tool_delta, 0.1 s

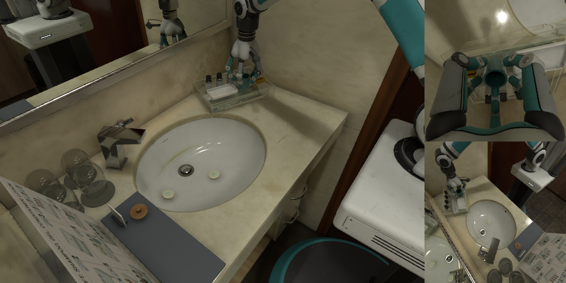R 103 517 916, 0 100 0, -76 0 65, 56, tips 0 -36 146, 35 -11 147, 22 29 147, -21 29 146, -34 -11 146. Base. Camera 1416, -2 68 74, 100 4 0

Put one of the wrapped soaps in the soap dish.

R503499470500500498493t500503499i496502499m497497499r502497499l503501499 B500500500
